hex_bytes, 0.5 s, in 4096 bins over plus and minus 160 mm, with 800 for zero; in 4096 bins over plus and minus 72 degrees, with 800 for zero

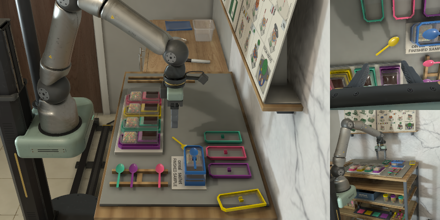R 27 683 1044, -1 100 0, 0 0 -100, 73. Base. Camera 799, 0 53 85, 100 0 0

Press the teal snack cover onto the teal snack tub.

DAF73E8007FA83180F568800800800
